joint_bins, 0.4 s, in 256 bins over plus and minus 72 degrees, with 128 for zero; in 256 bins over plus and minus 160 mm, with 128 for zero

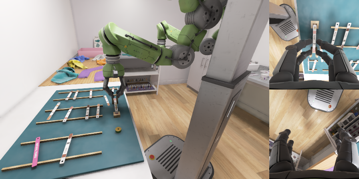R joints -26 -46 74 87 115 154 35, 333 -71 136, 0 0 -100, -28 96 0, 126, tips 18 -74 147, 18 74 147, -18 74 147, -18 -74 147. L joints 59 -49 60 101 121 147 -55, 202 398 98, 0 -1 -100, 45 89 -1, 9, tips 19 13 147, 18 -12 147, -18 -13 146, -18 13 146. Torso joints 753. Base. Camera -247 656 370, 69 -58 -44, -64 -77 2

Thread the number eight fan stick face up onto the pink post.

128 128 128 128 128 128 128 255 128 128 128 128 128 128 128 128 128 128 128 128 129 130 127 128 128 128 131 19 128 128 128 128 128 128 128 128 128 128 128 128 128 118 131 125
